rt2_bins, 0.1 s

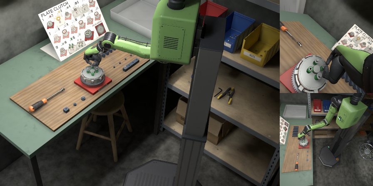R 488 -249 967, 0 0 -100, 96 -27 0, 0, tips 18 35 106, 19 56 108, 7 44 64, -10 42 57. Base. Camera -66 1304 2317, 13 -71 -69, -98 -21 4

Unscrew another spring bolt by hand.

0 128 128 128 128 128 128 255 128 128 128 128 130 129 128 128 129 128 128 128 128 128 128
